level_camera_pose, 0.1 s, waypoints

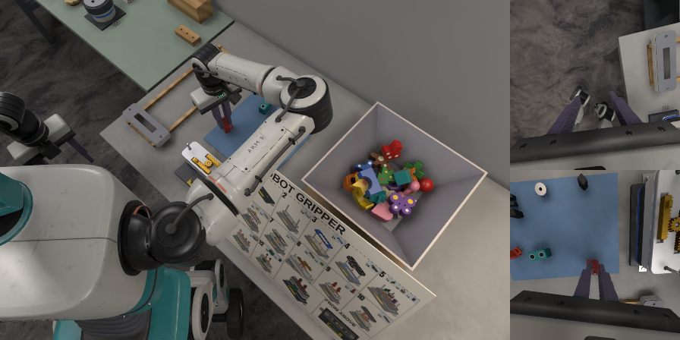R -149 845 559, 0 100 0, -82 0 -57, 16. L -537 781 390, 0 100 0, 73 0 69, 70. Base. Camera 900, -6 90 42, 100 7 0
R463711390500600500418500443016 L366695348500600500573500569070 B500500500

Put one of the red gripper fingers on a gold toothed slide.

R463708390500600500418500443000
